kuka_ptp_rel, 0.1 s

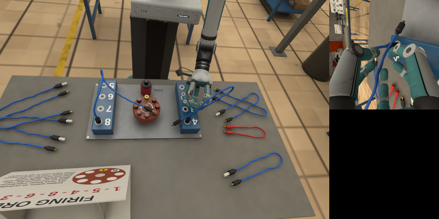R joints -38 43 129 50 -53 -147, 563 202 929, 85 -11 -52, -31 69 -65, 38, tips 0 -27 146, 26 -9 146, 16 22 146, -16 22 146, -25 -8 146. Torso joints 755. Base. Camera 988 10 1537, -54 9 -84, -2 99 12

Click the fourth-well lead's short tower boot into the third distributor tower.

PTP_REL {A1 -0.27, A2 0.51, A3 -1.25, A4 0.73, A5 0.43, A6 -0.75}
GRIP(37.8)
